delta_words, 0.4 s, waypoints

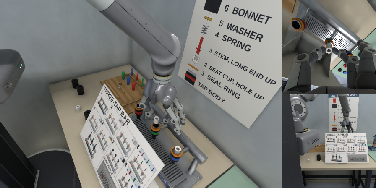R 91 483 434, 4 100 -2, 90 -4 -44, 17, tips 0 -22 175, 30 95 176, 0 19 177, -30 96 176. Camera 703, 4 65 76, 100 -6 0

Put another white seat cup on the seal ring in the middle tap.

R right 1 down 1 near 2 tipaway 0 close 15t500506498i500500500m500490496r500500500
